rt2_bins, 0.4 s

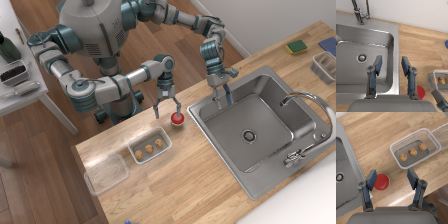R 491 82 127, 60 -27 -76, -45 -89 -4, 77. L 592 287 190, 77 -11 -63, -1 -99 16, 50. Base. Camera 852 -152 991, -39 25 -89, 52 85 1

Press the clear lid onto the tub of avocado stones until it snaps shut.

0 140 51 143 134 119 166 51 120 37 120 128 133 127 121 128 128 128
